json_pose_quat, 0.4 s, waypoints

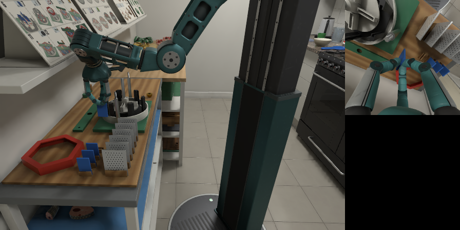R 462 -220 172, 1 -4 -100, 44 90 -3, 1, tips 0 -13 153, 6 3 151, -6 3 151. Base. Camera 525 600 527, -35 -81 -47, -92 40 0
{"arm": {"position": [0.462, -0.220, 0.172], "rotation": [0.010, 0.225, 0.974, -0.020], "gripper": 0.001, "thumb": [0.000, -0.013, 0.153], "index": [0.006, 0.003, 0.151], "middle": [-0.006, 0.003, 0.151]}, "base": [0.000, 0.000, 0.000]}

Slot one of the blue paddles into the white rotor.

{"arm": {"position": [0.414, -0.315, 0.200], "rotation": [0.009, 0.224, 0.974, -0.022], "gripper": 0.006, "thumb": [0.000, 0.005, 0.144], "index": [-0.013, -0.007, 0.138], "middle": [0.013, -0.007, 0.138]}}
